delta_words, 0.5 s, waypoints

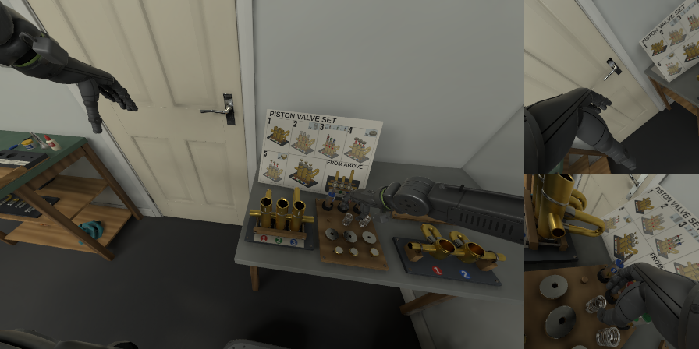R 291 496 352, 0 100 0, -45 0 89, 35, tips 13 16 104, 20 63 105, 6 63 105, -9 34 55, -18 32 50. L -303 173 362, 0 100 0, -15 0 -99, 81, tips 13 10 103, 18 -89 104, 3 -90 105, -11 -90 102, -24 -88 86. Base. Camera 559, 0 68 73, 100 0 0

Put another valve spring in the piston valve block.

R down 24 near 1 close 7t500503500i500498500m500498500r501500500l500500499 L right 0
